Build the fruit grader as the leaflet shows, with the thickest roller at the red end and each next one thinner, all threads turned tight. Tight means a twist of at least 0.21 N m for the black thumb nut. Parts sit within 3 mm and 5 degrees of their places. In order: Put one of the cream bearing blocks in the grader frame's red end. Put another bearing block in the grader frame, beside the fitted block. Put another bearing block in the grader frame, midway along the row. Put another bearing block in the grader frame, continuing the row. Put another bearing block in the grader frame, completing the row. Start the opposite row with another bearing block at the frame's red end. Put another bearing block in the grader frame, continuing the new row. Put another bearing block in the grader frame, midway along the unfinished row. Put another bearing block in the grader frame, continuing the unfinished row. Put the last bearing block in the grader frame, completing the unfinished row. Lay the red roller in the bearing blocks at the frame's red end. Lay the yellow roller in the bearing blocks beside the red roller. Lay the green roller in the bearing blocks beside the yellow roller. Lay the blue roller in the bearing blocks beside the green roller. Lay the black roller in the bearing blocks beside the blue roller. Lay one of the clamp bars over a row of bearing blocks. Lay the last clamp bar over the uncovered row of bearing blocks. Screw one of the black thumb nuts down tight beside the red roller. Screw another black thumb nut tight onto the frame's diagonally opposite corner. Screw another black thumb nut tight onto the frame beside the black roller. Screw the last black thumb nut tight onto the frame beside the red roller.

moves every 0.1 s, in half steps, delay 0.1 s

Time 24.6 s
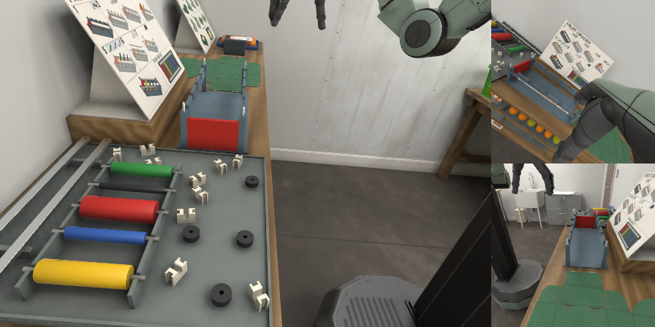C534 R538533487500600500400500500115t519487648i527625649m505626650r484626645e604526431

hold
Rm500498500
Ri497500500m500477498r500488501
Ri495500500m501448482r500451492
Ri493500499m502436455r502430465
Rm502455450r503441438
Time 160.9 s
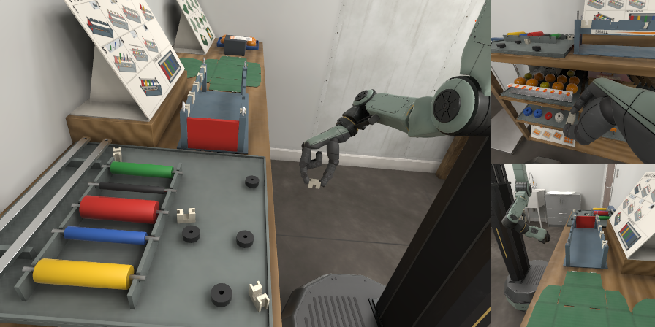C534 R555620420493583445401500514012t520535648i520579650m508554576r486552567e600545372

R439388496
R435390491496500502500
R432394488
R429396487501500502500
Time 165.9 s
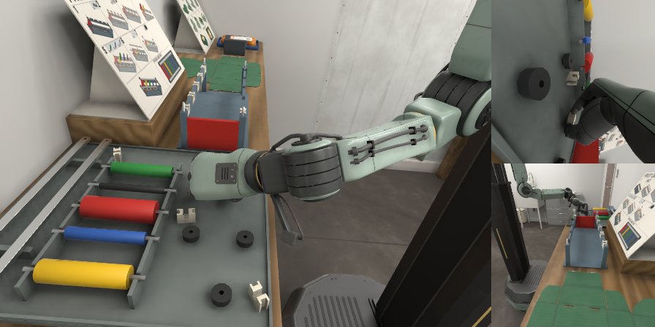C534 R490596371494566575400498494012t519535648i520579650m508554576r486552567e596545377

hold
R500500500
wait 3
Rt503509498i501492498
Rt501503499i500497499
Rt500499500i500501500
hold
Rt500499500
Rt500499500i500501500
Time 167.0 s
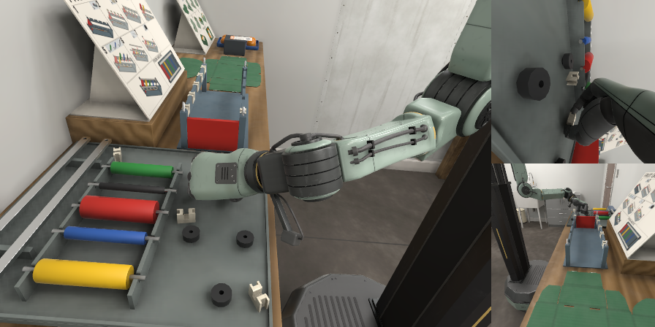C534 R490596371493565575400497494014t519534648i520581650m508554576r486552567e596545377

Rt500497500i499503500
Rt501492500i500506500m500499504r500498503
Rt501491500i499505500m500499507r500497507
Ri500502500m500500507r500497508
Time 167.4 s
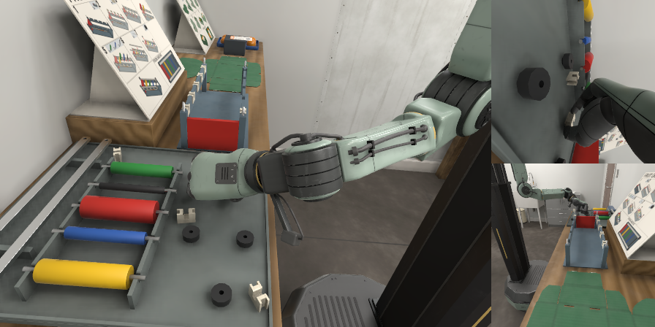C534 R490596371493566575400497494019t518531648i520584650m508553577r487551568e596545377

R500498500m500500507r500499507
R501482502497500499500m499500507r500500505
R502466504493500499500t501500500m499500503
R501460506472500497500t501501500m500500503r500500502
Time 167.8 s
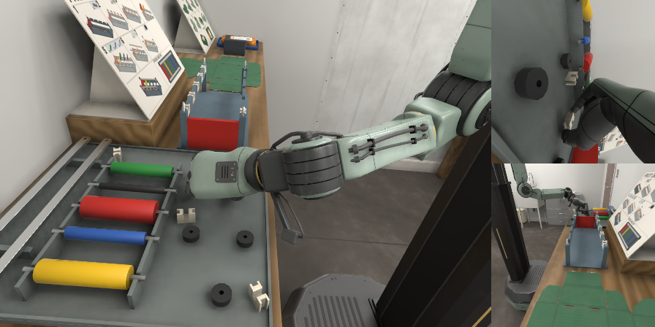C534 R490594371494566575400498493026t519524648i520587650m508553586r487549577e596545378

R500458509452500495500t500502500m500500502
R498460512444500496500
R498468512445500498500
R498472512446500497500
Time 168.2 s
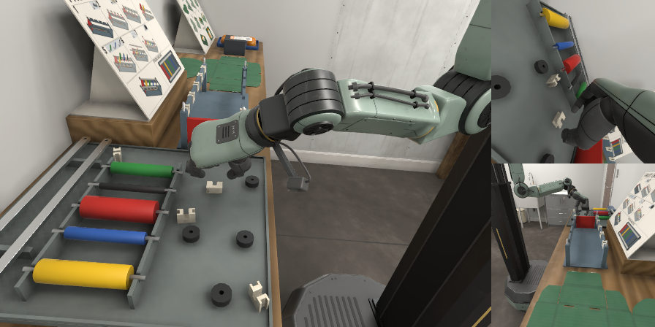C534 R490587371496586551400499494024t520526648i520587650m508552589r487549579e601545380

R498476512448500496500
R499476513448500496500
R500478515448500496500
R500482515450500495500
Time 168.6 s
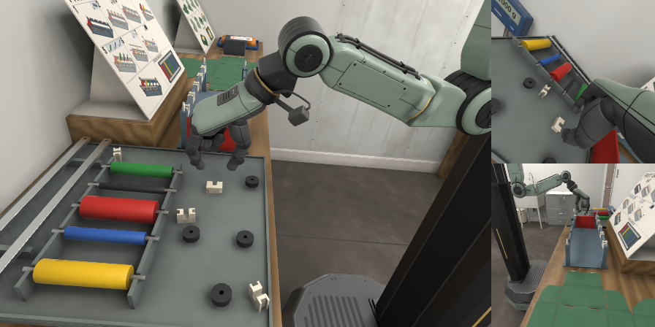C534 R490581372498599513400499494024t519526648i520587650m508552589r487549579e604545380

R499486518450500495500
R500492524450500495500
R500496526450500495500
R501514523452500495500
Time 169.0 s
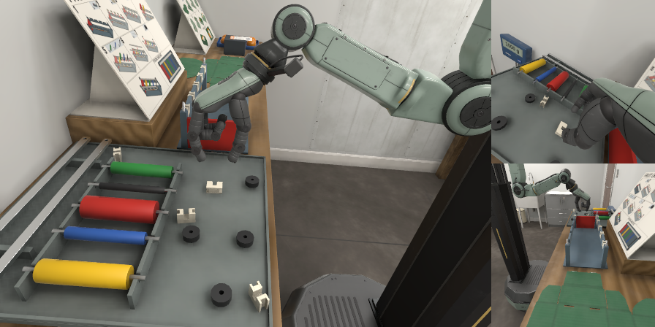C534 R490578375501597474400500494024t519526648i520587650m508552589r487549579e601545379

R501538522453500497500
R500550515466502497500
R501548506487502499500
R502534499
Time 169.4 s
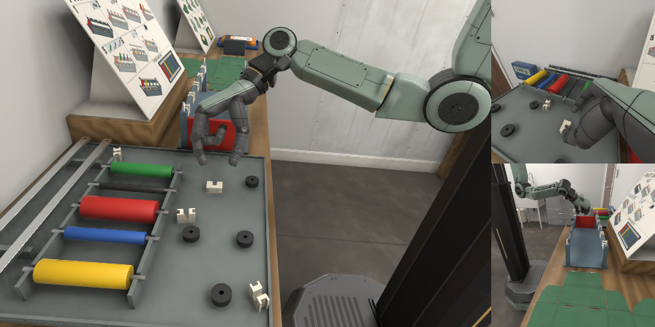C534 R490584379504583444400500494024t519526648i520587650m508552589r487549579e596545381

hold
R501502497500500500500
R500500500
hold
